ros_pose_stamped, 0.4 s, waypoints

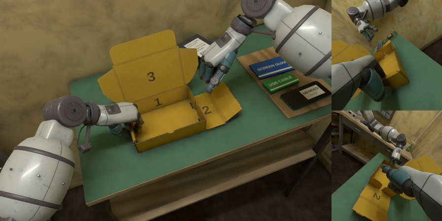R 751 -75 133, -1 1 -100, -11 99 1, 0, tips 84 118 98, 33 62 91, 8 63 94. L 706 226 40, 18 -10 -98, -28 95 -15, 0, tips 21 -43 152, 25 -68 153, 9 -57 78. Base. Camera 197 147 710, 64 -5 -77, -20 -97 -10
right_pose: {position: {x: 0.7506, y: -0.0746, z: 0.1326}, orientation: {x: 0.057, y: -0.998, z: -0.004, w: 0.002}}
right_gripper: {position: 0.0000}
right_thumb: {thumb_x: 0.0836, thumb_y: 0.1179, thumb_z: 0.0983}
right_index: {index_x: 0.0326, index_y: 0.0620, index_z: 0.0905}
right_middle: {middle_x: 0.0075, middle_y: 0.0626, middle_z: 0.0940}
left_pose: {position: {x: 0.7060, y: 0.2255, z: 0.0395}, orientation: {x: -0.146, y: 0.984, z: -0.064, w: 0.083}}
left_gripper: {position: 0.0000}
left_thumb: {thumb_x: 0.0214, thumb_y: -0.0427, thumb_z: 0.1517}
left_index: {index_x: 0.0249, index_y: -0.0683, index_z: 0.1526}
left_middle: {middle_x: 0.0088, middle_y: -0.0568, middle_z: 0.0780}
base: {forward: 0.0000, left: 0.0000, turn_left: 0.000}

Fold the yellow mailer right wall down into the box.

right_pose: {position: {x: 0.7510, y: -0.0739, z: 0.1314}, orientation: {x: 0.056, y: -0.998, z: 0.000, w: 0.001}}
right_gripper: {position: 0.0295}
right_thumb: {thumb_x: 0.0570, thumb_y: 0.0115, thumb_z: 0.1545}
right_index: {index_x: 0.0246, index_y: 0.1164, index_z: 0.1555}
right_middle: {middle_x: 0.0085, middle_y: 0.0562, middle_z: 0.0940}
left_pose: {position: {x: 0.7047, y: 0.2256, z: 0.0306}, orientation: {x: -0.147, y: 0.984, z: -0.067, w: 0.078}}
left_thumb: {thumb_x: 0.0227, thumb_y: -0.0500, thumb_z: 0.1497}
left_index: {index_x: 0.0251, index_y: -0.0664, index_z: 0.1514}
left_middle: {middle_x: 0.0088, middle_y: -0.0559, middle_z: 0.0784}
base: {forward: 0.0001, left: -0.0002, turn_left: -0.001}
